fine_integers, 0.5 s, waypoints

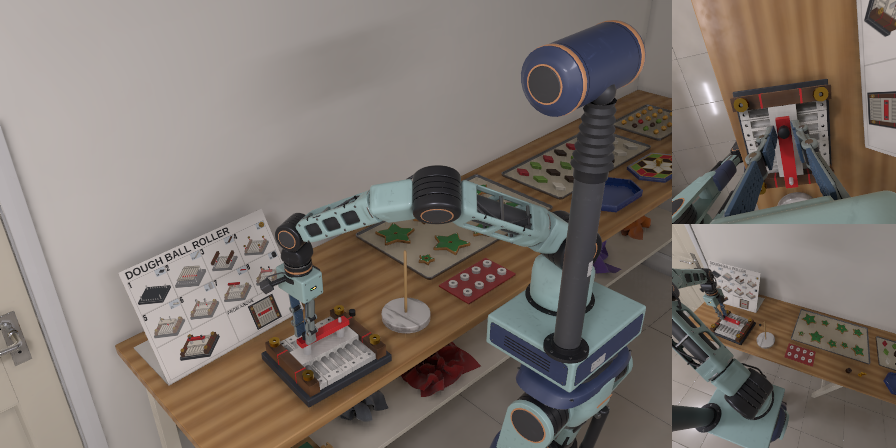R 428 428 124, 0 1 -100, 100 6 0, 27. Base. Camera -659 1147 1210, 68 -52 -52, -64 -77 -6
42791,42796,12417,-21566,-22820,-119,2739,0,0,0

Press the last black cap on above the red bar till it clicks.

42663,42642,14217,-21596,-22827,-107,2744,-3,7,0
